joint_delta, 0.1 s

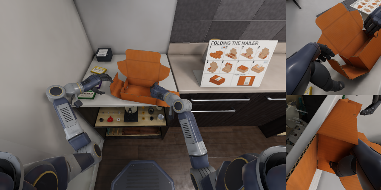R joints 37 11 -46 101 40 -42 -103, 570 -98 43, 90 -10 -43, 14 99 7, 0, tips 15 46 121, 22 58 126, 2 55 127, -11 40 117, -28 50 109. L joints 13 26 17 92 63 -88 -62, 543 204 100, 42 -44 -80, -53 59 -61, 72, tips 15 -3 124, 21 -90 125, 4 -90 125, -13 -91 122, -27 -89 109. Torso joints 468. Base. Camera 103 0 554, 63 -1 -77, -2 -100 0

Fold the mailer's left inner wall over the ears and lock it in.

R501500496468516523463500t505527484i497475489m502487493r498507504l500501500 L497487509517456564533501t500500500i500500500m500500500r500500500l499497499 T499 B500500500
